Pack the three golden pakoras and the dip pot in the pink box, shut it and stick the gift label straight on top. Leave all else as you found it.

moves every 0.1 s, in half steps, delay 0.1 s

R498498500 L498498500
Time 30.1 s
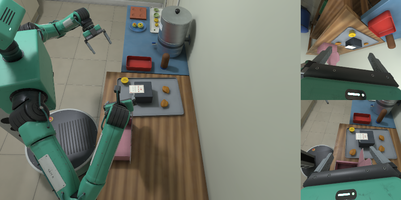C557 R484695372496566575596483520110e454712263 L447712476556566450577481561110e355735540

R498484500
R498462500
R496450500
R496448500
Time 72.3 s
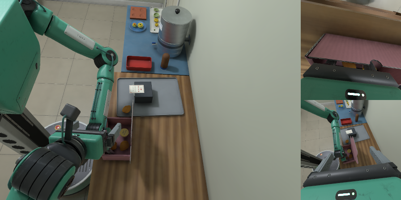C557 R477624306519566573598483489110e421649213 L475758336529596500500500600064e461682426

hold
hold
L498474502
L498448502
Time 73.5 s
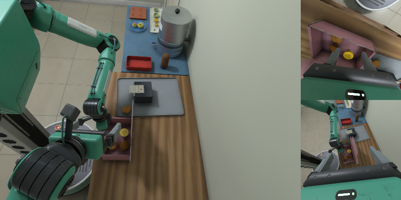C557 R477624306519566573598483489110e421649213 L468737356520598497475508597064e460678451

L485508589481448522500
L499504578481446522500
L514504570483448522500
L528508564483448522500
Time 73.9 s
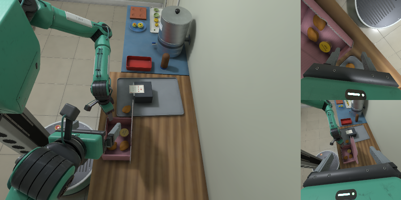C557 R477624306519566573598483489110e421649213 L465738376506599488438513577064e447680474

L545512558481448522500
L562516556481448520500
L576520556483450520500
L580524552484454518500
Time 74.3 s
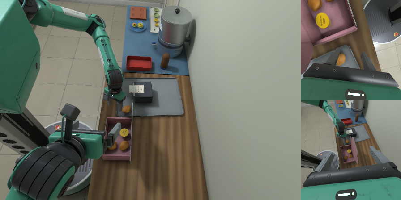C557 R477624306519566573598483489110e421649213 L475741389497597474411509545064e437679487

L568518538486464514500
L545512526491476509500
L523506513496488503500
L505502505
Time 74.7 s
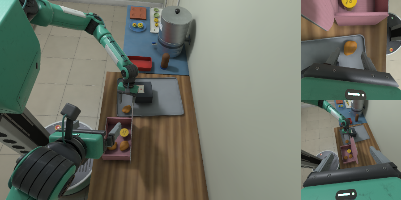C557 R477624306519566573598483489110e421649213 L490745398494593463402501518064e435679489

hold
hold
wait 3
L496498500
hold
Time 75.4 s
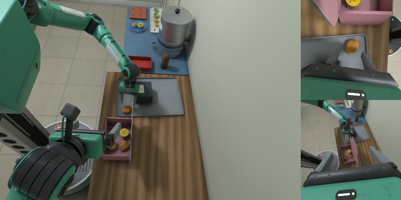C557 R477624306519566573598483489110e421648213 L491745398494593463401500516064e435679489

hold
hold
L495510489502500500497
L493524477
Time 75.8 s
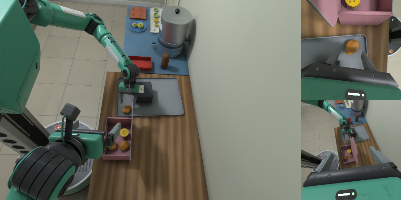C557 R477624306519566573598483489110e421648213 L491746398494593463401500516064e435679489

L491536471
L491540473
L492536481
L495530489
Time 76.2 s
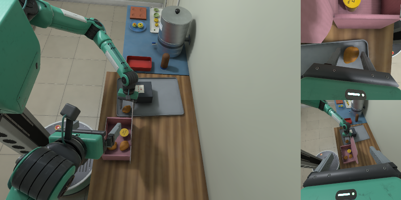C557 R477624306519566573598483489110e421648213 L490754391494593464401500516061e436683484

L497522492
L497518494
L496510498
L496506500500500500496
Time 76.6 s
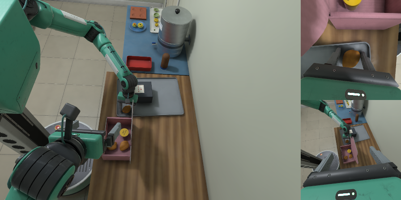C557 R477624306519566573598483489110e421648213 L489758390494593464401500516061e436685481

hold
L496506500500500500496
hold
L496506500500500500496
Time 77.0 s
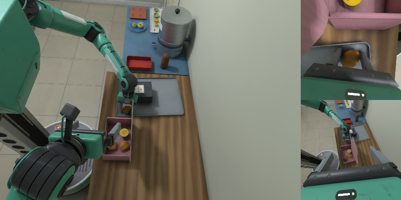C557 R477624306519566573598483489110e421649213 L489758390494593464401500516056e436686481

hold
L496506500498500500496
hold
L498506500500500500496
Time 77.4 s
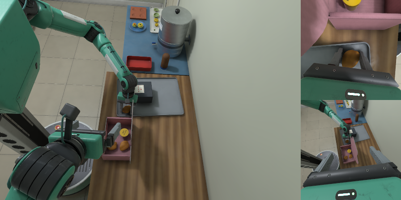C557 R477624306519566573598483489110e421649213 L489758390494593463401500516050e436686481

hold
L498506500500500500496
hold
L498506502500500500496
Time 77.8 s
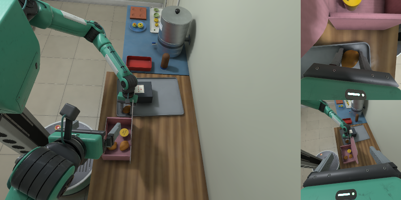C557 R477624306519566573598483489110e421649213 L489758390494593464401500516045e436686481

hold
hold
L498484502500500500496e507488505
L498460504500498500500
L496438498500488500500
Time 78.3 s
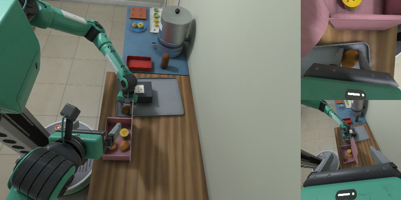C557 R477624306519566573598483489110e421649213 L489756390494593464401500516044e436685481

L491434491500476502500
L488448480502460502506
L487468474502448502500
L483478472502444500500
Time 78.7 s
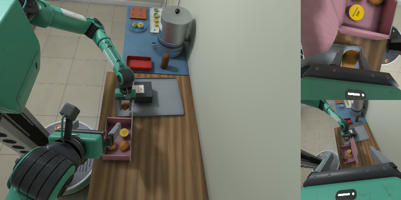C557 R477624306519566573598483489110e421648213 L488744387502593464400499492043e436682484

L485480474504442500500
L485480474504442502500
L485480476502442502500
L485480478502442502500
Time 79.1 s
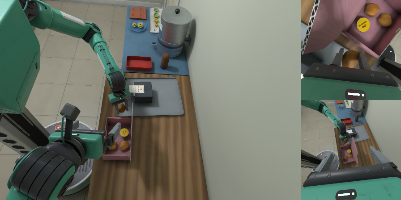C557 R477624306519566573598483489110e421648213 L484740381515594470413498450043e432688480

L483478476502442502500
L483478472504442500500
L482482468504442500500
L479484461502442502500
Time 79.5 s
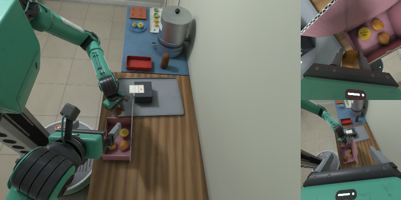C557 R477624306519566573598483489110e421648213 L481735375525595481443498418043e430696472

L476486453502444502500
L471492440504444500500
L468496430504448500500
L472498436502460500500e497524409
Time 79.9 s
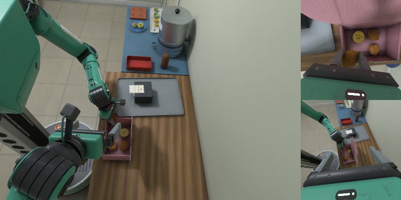C557 R477624306519566573598483489110e421648213 L476733363529596494483499401043e428705453

L479500455500474500500
L488500480500488502500
hold
L498498502
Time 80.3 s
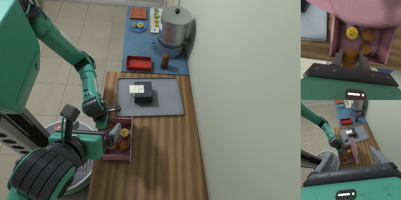C557 R477624306519566573598483489110e421648213 L472733354529596500500500400043e427709438

hold
L500500500
L512512501500498498500
L522526505500496498500
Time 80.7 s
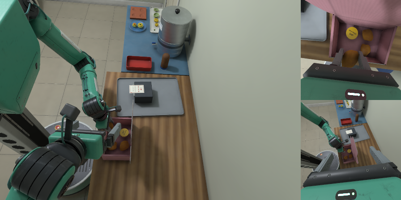C557 R477624306519566573598483489110e421648213 L473734354529596500500500400043e427709438

L518548504
L508566503
L502568502
L500560502
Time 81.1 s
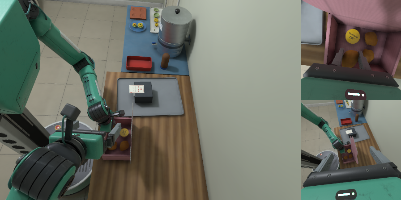C557 R477624306519566573598483489110e421648213 L477746354529596501502500400043e425710439

L500550502e494502503
L498542502e496500503
L500530502
L498520502
